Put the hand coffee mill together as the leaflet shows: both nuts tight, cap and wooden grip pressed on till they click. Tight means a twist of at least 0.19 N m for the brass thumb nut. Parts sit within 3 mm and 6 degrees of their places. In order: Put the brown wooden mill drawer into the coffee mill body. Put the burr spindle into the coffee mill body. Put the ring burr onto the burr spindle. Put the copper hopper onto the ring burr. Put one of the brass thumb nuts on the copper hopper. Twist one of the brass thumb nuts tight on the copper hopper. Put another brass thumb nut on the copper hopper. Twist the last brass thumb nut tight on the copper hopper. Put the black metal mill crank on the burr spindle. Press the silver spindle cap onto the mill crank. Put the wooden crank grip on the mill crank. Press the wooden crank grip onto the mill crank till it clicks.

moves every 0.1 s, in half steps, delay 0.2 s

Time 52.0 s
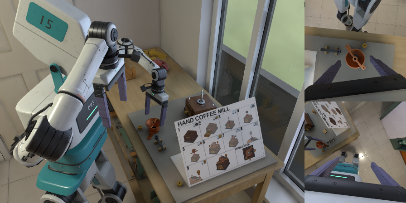C537 R464631415500600499473500404128e439599354 L491731517486598489438500579116e455651582

L498518498
hold
hold
L498498502500500500464
hold
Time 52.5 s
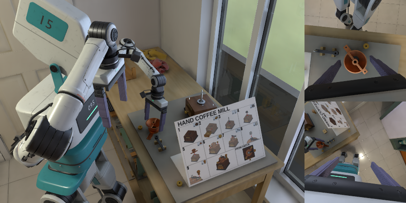C537 R464631415500600499473500404128e439599354 L490737516486598489438500579116e456651582

L500500500
hold
hold
hold
hold
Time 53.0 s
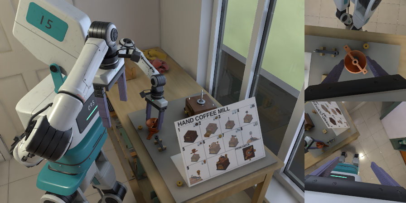C537 R464631415500600499473500404128e439599353 L490736516486598489438500579086e456651582

L500500500500500500493
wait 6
L502474500
L505444503500496500500
L521418508500486500500
L539408517500476500500
L561412523500466500500
L573424530500458500500
